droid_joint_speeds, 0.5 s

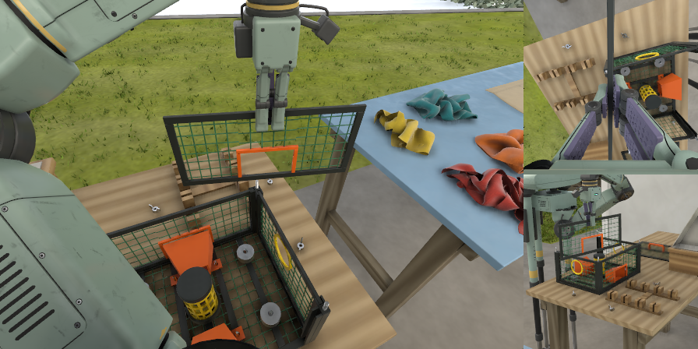R joints -33 121 57 102 51 110 21, 549 -188 337, 2 0 -100, -96 28 -2, 5. Torso joints 617. Base. Head -24 44. Camera 231 -34 551, 66 -29 -69, -41 -91 0

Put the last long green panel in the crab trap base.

[0.02, 0.05, -0.09, 0.12, -0.12, -0.03, -0.15, 1.00, 0.000, 0.000, 0.000, 0.000, 0.00, 0.00]
